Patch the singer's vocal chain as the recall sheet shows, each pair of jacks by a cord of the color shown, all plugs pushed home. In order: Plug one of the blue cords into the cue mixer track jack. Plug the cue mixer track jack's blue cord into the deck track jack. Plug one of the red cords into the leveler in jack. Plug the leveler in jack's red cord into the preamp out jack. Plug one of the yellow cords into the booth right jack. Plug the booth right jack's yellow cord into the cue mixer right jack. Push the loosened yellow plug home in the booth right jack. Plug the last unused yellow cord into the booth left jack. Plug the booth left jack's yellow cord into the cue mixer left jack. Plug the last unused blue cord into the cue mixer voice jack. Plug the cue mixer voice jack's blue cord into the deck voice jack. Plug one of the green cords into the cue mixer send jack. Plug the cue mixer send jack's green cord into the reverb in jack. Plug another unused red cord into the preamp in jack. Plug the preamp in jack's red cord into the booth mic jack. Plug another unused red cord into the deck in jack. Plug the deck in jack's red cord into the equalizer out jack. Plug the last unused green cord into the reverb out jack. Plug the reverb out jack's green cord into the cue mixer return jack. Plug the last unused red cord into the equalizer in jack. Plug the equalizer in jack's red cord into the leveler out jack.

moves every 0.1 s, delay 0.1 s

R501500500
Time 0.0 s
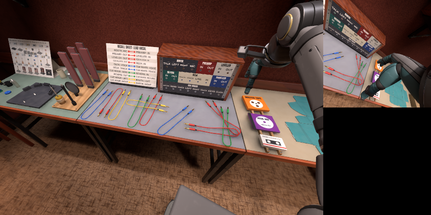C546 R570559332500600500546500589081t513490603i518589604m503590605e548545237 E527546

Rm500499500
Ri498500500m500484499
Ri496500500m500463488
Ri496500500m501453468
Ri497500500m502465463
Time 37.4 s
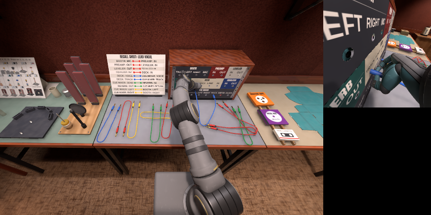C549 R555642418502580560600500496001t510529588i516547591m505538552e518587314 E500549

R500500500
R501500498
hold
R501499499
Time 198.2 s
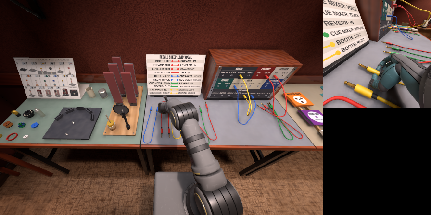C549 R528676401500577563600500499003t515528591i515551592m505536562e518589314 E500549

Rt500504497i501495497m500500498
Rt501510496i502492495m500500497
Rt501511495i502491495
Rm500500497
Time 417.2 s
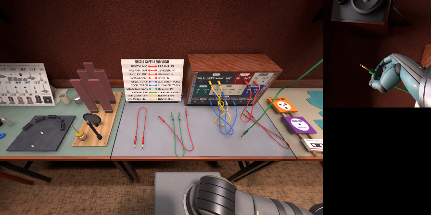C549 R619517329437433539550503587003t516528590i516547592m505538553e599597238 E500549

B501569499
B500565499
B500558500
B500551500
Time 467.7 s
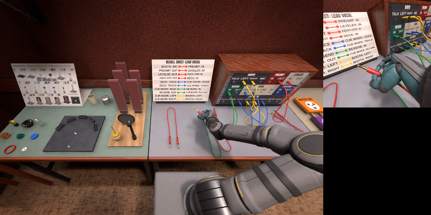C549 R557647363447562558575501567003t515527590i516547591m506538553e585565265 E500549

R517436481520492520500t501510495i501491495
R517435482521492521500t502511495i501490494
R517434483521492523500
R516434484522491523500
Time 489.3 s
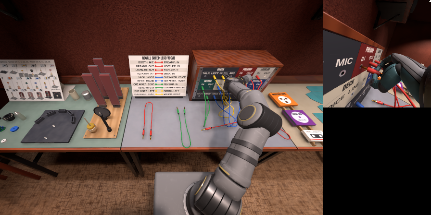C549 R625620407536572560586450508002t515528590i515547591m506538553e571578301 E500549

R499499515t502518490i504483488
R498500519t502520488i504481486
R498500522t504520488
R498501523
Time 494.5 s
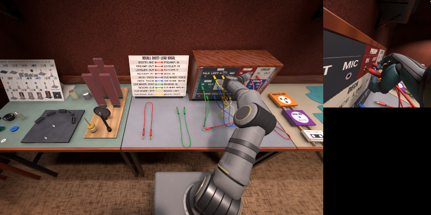C549 R625620409535572560586450508012t513522590i516556591m506536559e570579303 E500549

hold
hold
R500500500t500504500i500495500m500500501
hold
Rt500504500i500495500
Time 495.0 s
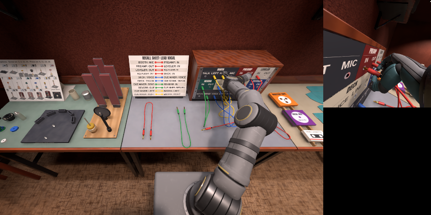C549 R625620408535572560586450508009t514524590i515554591m506537562e570579302 E500549

Rt500498500i501495500
Ri501495500
Ri500497500
Rt500503499i500497498m500500499
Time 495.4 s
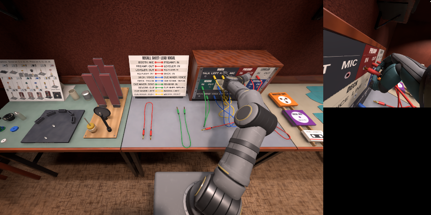C549 R625620408536572560586450508006t514525591i516548592m506537562e570579302 E500549

Rt501508497i501494496m500500497
Rt501511495i502492494
Rm500500497
Rt501510496i502490495m500500497
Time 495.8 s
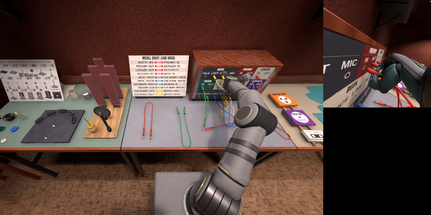C549 R625620408535572560586450508003t515527590i516547591m506537560e570579302 E500549

hold
Rm500500497
Ri502490494
hold
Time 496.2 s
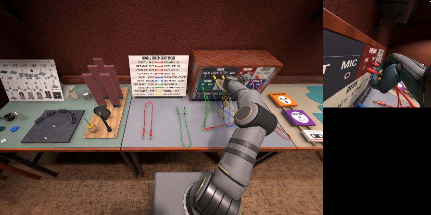C549 R625620408536572560586450508002t515527590i515547592m506537557e570579302 E500549

Rm500500498
hold
hold
R500499501m500501498
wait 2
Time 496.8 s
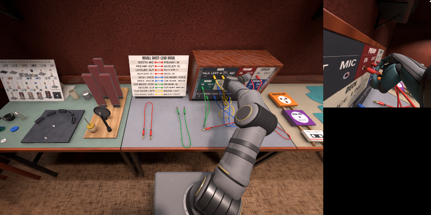C549 R625620408536572560586450508003t516527590i517547592m506537553e570579302 E500549

R500499502500500500500
R500499504
R500499505
R500499506
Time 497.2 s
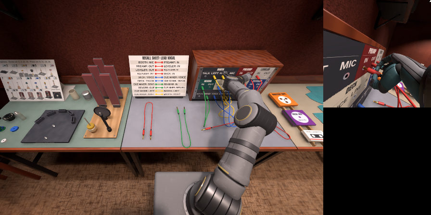C549 R625620409536572560587450508003t515527590i517547592m506538553e570579303 E500549

R500499506
R500500506
hold
R500501505
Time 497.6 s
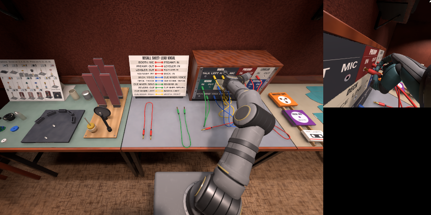C549 R626619410536572560586450508003t513527589i517547592m506538553e570580304 E500549

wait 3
Rt504510497
Rt502505499i500494497
R501501503t500501500i500499500
R501501502t500499500i500501500
R501501501t500498500i500502500
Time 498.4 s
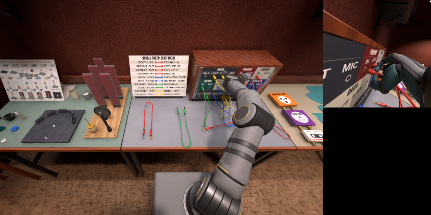C549 R625619410536571560586450508004t512527590i517547592m506538553e570581304 E500549

Rt500497500i500503500
Rt500497500i500503500
R501500497t501494501i499508500m500499504e504499497
R500500494t502494501i498507500m500500505
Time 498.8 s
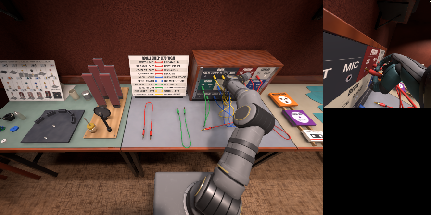C549 R625619410536572560586450508008t512523590i517550592m506538553e570580303 E500549

R499500489t502497501m500500505
R498500486t501502500i498502500m500500505
R498500486m500500504
R499499488m500499504
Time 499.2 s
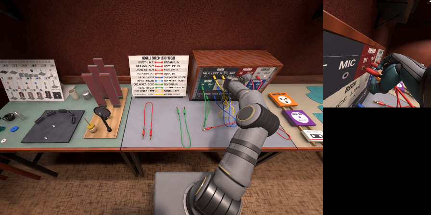C549 R625620407536572560586450508016t514519591i515557592m506537559e571578301 E500549

R499499492
R499500495
hold
hold
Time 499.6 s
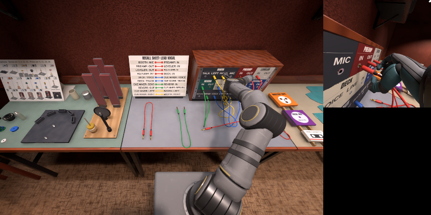C549 R625619404536572560586450508013t514521590i514557592m506536562e571575299 E500549

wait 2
Rt501504500i501495500
hold
Rt501504500i501495500
Rt500503500i500495500
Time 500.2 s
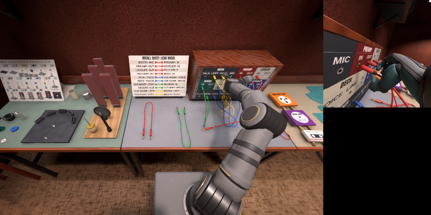C549 R625620404536572560586450508009t514524590i515553592m506536562e571575298 E500549

Ri500495500
Rt500502500i500495500
Rt500502500i501495500
Rt500503500i501495499
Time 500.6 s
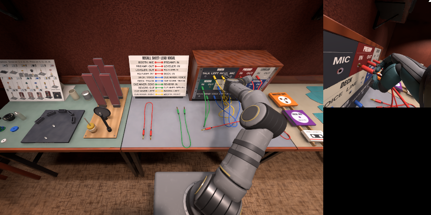C549 R625620404536572560586450508003t515527590i515548592m506536562e571575298 E500549

Rt500504500i501495499
Rt500504500i501495499
Rt500504500
Rt500501499i500499499
Rt501507496i501493495m500500499
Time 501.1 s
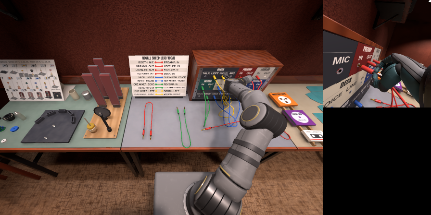C549 R625620403536572560586450508000t515530591i517544593m506536562e571575299 E500549

Rt501513492i502487490m500500497
Rt502517490i503484488
Rm500500497
Rm500500497
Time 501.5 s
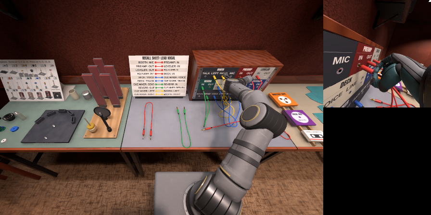C549 R625620403536572560586450508000t515531590i517543592m506536560e571575298 E500549

hold
R500500502m500500497
R500500504
R500500508m500500497
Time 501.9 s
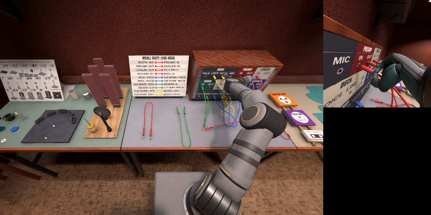C549 R625620404536572560586450508000t515531590i516543592m506536556e571575299 E500549

R500499512
R500500516m500501498
R498501518
R498501520
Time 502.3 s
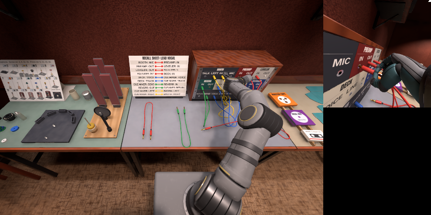C549 R626619406536572560587450507000t515531589i516542591m506537554e571577301 E500549

R497501521i503486490m500501499
R497501522i503486491
R500503505499500500500
hold
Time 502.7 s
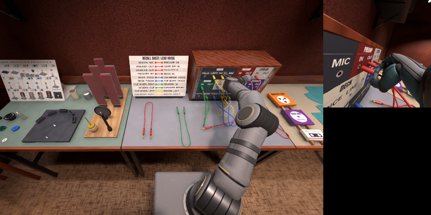C549 R626619408536571560586450507000t516530588i516542590m506538553e571579305 E500549

hold
hold
hold
hold
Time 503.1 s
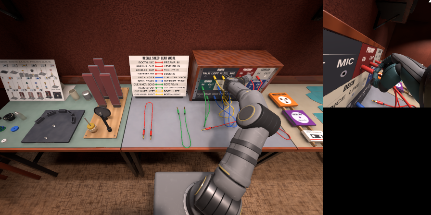C549 R626620406536572559586450507000t515531590i516542591m506538553e571578301 E500549

hold
hold
hold
Rt502515492i503486490
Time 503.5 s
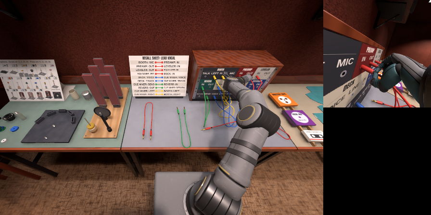C549 R626620406536572559586450507000t515531590i516542591m506538553e571578301 E500549

Rt501509496i502494495m500499503
Rt499498500i499507499m500498506
Rt499492501i498514500m500498507
R502501500t499490502i498514500m499500506
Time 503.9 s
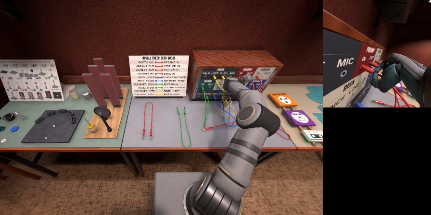C549 R625620406536572559586450507000t515530589i516546590m506536557e571578301 E500549

Rt500491501i499509501
Rt500497500i500503500m500501503
Rm500500502
Rt500501500i500499500
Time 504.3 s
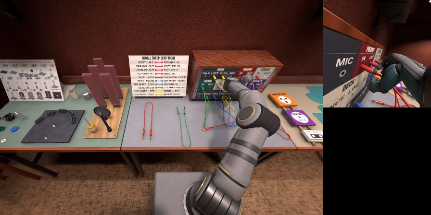C549 R626620406536572559586450507014t514521591i514557591m505537562e571578301 E500549

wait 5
R499500499
R499500498
hold
R499499498
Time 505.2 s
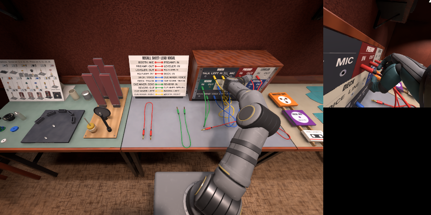C549 R625620406536572559586450507013t514522591i514557591m505536563e571578301 E500549

hold
hold
hold
hold
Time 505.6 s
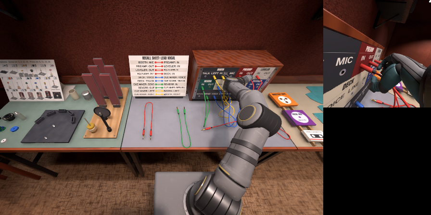C549 R625620406536572559586450507013t514522591i514557591m505536563e571577301 E500549

hold
R500500500
R500500499
R501500499
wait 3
Ri500499500
Rt500504500i500495500
hold
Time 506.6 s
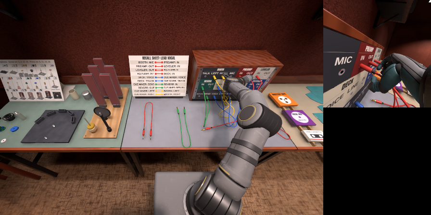C549 R625620405536572559586450507012t514522591i514556591m505536563e571577300 E500549

Rt500504500i500495500
Ri500495500
Rt500502500i500495500
Rt500502500i500495500
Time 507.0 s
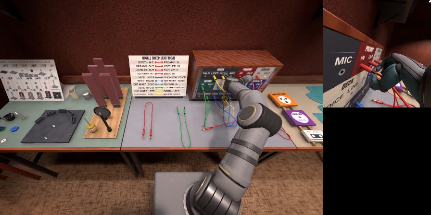C549 R625620405536572559586450507005t514526591i515551592m505536563e571577300 E500549

Rt500503500i500495500
Rt500503500i501495500
Rt500504499i501495499
Rt500504500i501495499
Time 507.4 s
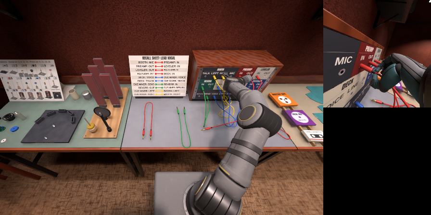C549 R625620405536572559586450507000t514529591i516545592m505536563e571577300 E500549

Rt500505499i500495498
Rt500502499i500498499
Rt501510495i502491494m500500498
Rt503516491i504485489m500500497
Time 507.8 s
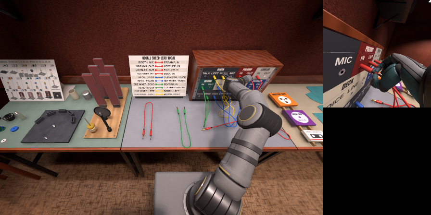C549 R625620405536572559586450507000t514529591i516544593m505536563e571577300 E500549

Rt503519488i504483486
Rm500500497
hold
Rm500500497
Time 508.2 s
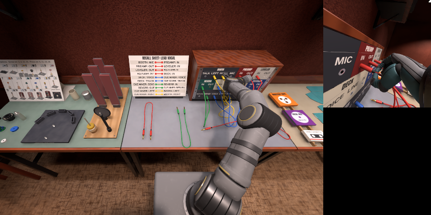C549 R625620405536572559586450507000t515530590i516543591m505537560e571577300 E500549

R500499501
R500499503m500500497
R500499506
R500499509m500500498
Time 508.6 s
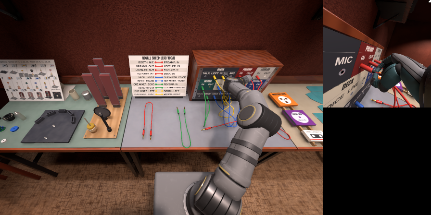C549 R626620406536572559586450507000t515531590i516543591m505537557e571578301 E500549

R499500512m500500498
R499500514i504484488m500500498
R499500514m500500498
R499500513t502518491m500501498
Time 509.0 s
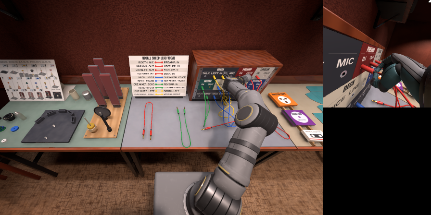C549 R626620408537572559586450507000t515531589i516543590m505537555e571580303 E500549

R498500513i503484490
R498500513
hold
hold
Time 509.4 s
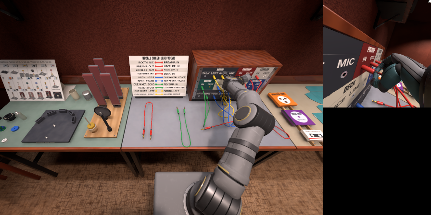C549 R626620409537572559586450507000t515531588i516542590m505538553e571581305 E500549

R498499508
R498500504i503485490
R498500501
R498500500
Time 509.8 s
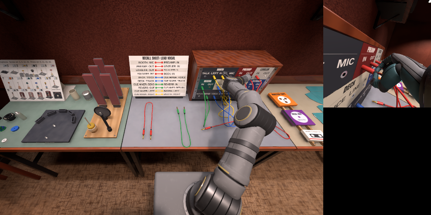C549 R626620408537571560586450507000t515531589i516543590m505538553e571580303 E500549

R498500500
hold
hold
R499500503
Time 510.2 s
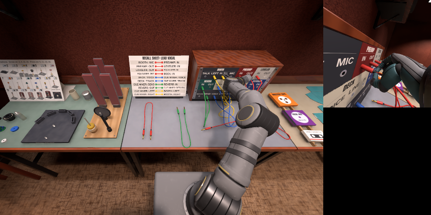C549 R626620407537572559586450507000t515531589i516543591m505538553e571578302 E500549

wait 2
Rt502516492i503486491m500499501
Rt501506497i501497497m500499504
Rt500495500i499510500m500497506
Rt499491502i498514501m500500505
Rt500490502i497515501m500500505
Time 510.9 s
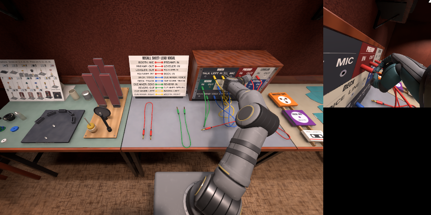C549 R626620407537572559586450507000t514530589i516545590m505536556e571578302 E500549

Rt500493501i499508501m500501505
Rt500498500i500502500
Rm500500503
Rm500500502
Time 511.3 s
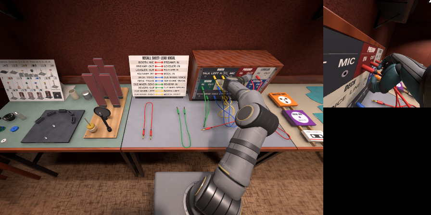C549 R625620407536572559586450507015t514521591i514558592m505537562e571579302 E500549

hold
hold
hold
R500499499
R499496498
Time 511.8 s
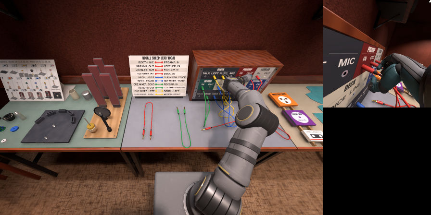C549 R625620407536572559586450507014t514521591i514558592m505536563e571579302 E500549

R497492494
R494487489
R492482480500498501500m500500499
R491478470500495502500
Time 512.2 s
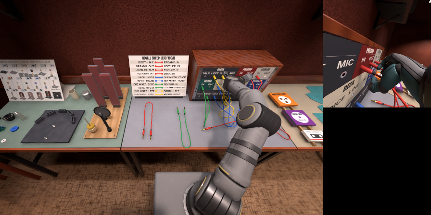C549 R624618405536572559586450507014t514521591i514558592m505537564e570576300 E500549

R492475459500490503500
R494474449499485504500
R494474442498480505500
R493474440497476507500
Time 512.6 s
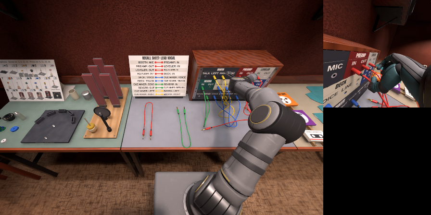C549 R622611394529572562587452515014t514521591i514558592m505537563e569563288 E500549

R484479445496474508500
R472489454495474508500
R460501463494473507500
R452509472493472507500
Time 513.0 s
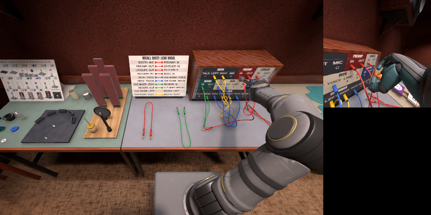C549 R617603377507576565582459539014t514521591i514558591m505537563e562551269 E500549

R448510477493471507500
R446509481494470507500
R446509482494469506500
R447511483494468505500
